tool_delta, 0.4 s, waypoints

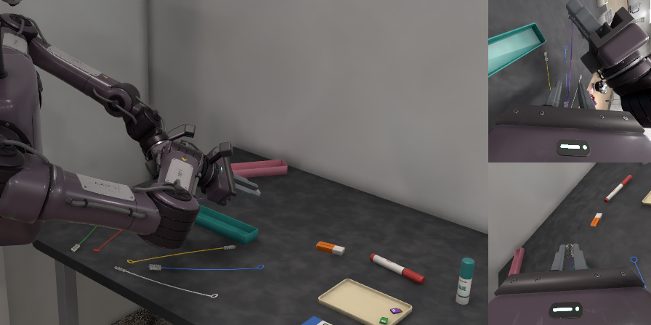R 40 757 1645, 78 49 39, 18 42 -89, 14. L -104 768 1635, 52 57 -63, -1 -74 -67, 31. Camera 889, 1 39 92, 100 -3 0

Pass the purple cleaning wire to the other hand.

R500500499500500500496 L499500505500500500500
